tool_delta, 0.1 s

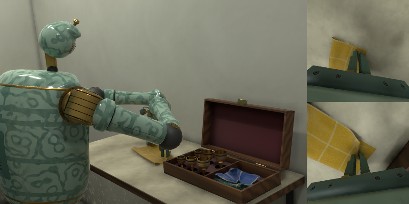R 5 562 1529, 3 100 0, 96 -3 -28, 12. L -62 561 1705, -23 97 -12, 86 26 45, 7. Base. Camera 586, -2 21 98, 100 8 0

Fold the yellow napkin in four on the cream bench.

R500504504500500500516 L500507500500500500519 B500500500
